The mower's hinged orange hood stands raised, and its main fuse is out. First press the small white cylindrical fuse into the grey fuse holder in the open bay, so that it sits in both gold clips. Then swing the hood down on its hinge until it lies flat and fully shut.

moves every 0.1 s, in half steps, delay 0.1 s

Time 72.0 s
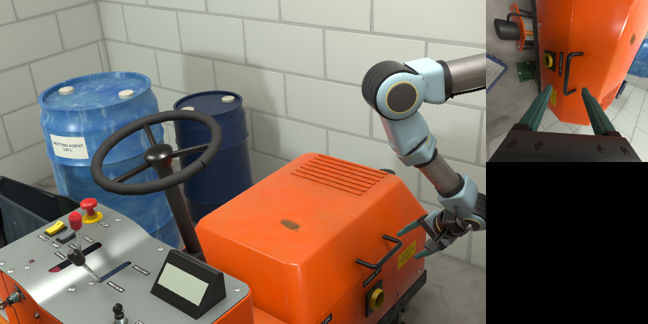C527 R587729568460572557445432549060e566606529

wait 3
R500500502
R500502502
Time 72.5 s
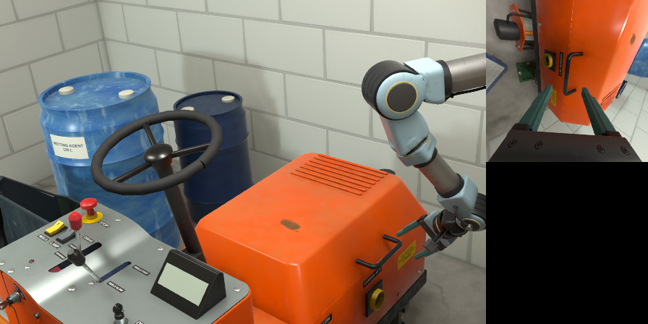C527 R587729568460572557445432549060e566606529

hold
hold
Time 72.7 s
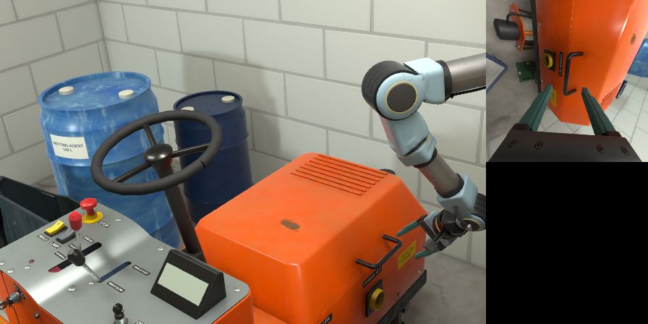C527 R587729568460572557445432549060e566606529

hold
hold
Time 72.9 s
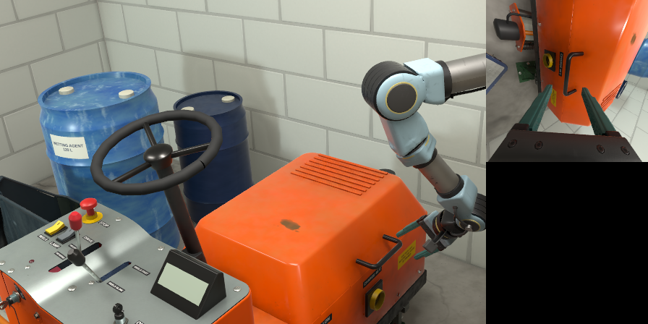C527 R587729568460572557445432549060e566606529

hold
hold
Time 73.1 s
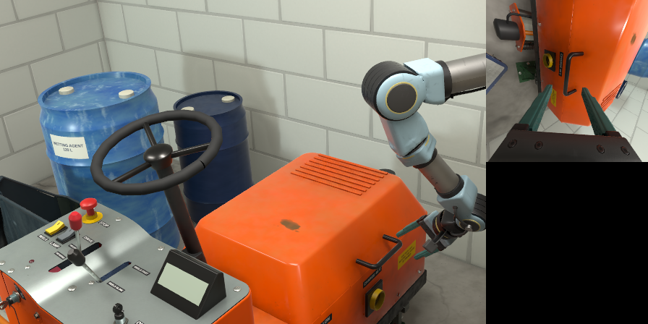C527 R587729568460572557445432549060e566606529

hold
hold
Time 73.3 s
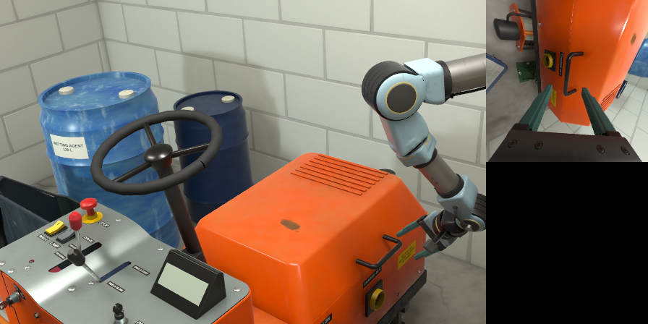C527 R587729568460572557445432549060e566606529

hold
hold
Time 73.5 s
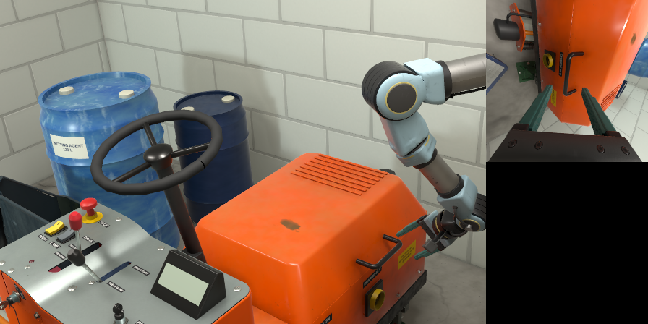C527 R587729568460572557445432549060e566606529

done
